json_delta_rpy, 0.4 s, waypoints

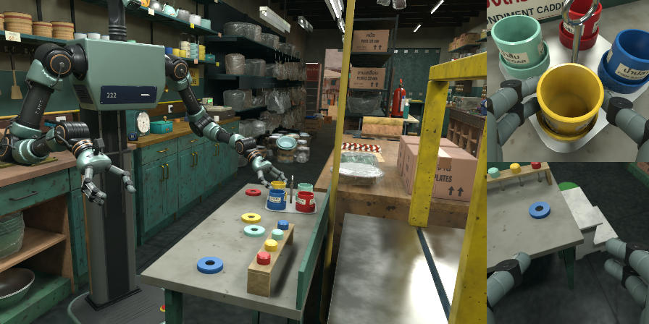R 521 -270 165, 81 12 -58, 14 -99 0, 74, tips 0 -46 146, 12 45 146, -12 45 147. L 539 398 53, 82 -5 -58, -6 -100 0, 54, tips 0 38 145, 12 -33 147, -12 -33 147. Base. Camera 1362 -679 461, -67 71 -23, 72 69 3

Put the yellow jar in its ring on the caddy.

{"right": {"position": {"x": -0.2, "y": 0.1, "z": 0.2}, "thumb": {"thumb_x": 0.0, "thumb_y": -0.8, "thumb_z": 0.0}, "index": {"index_x": 0.0, "index_y": 0.3, "index_z": 0.0}, "middle": {"middle_x": 0.0, "middle_y": 0.1, "middle_z": 0.0}}, "left": {"position": {"x": -0.7, "y": 0.3, "z": -0.9}, "grip": 0.45, "thumb": {"thumb_x": 0.0, "thumb_y": 2.5, "thumb_z": 0.2}, "index": {"index_x": 0.0, "index_y": -2.7, "index_z": 0.1}, "middle": {"middle_x": 0.0, "middle_y": -2.7, "middle_z": 0.1}}, "base": {"forward": -0.1, "left": 0.0, "turn_left": 0.0}}
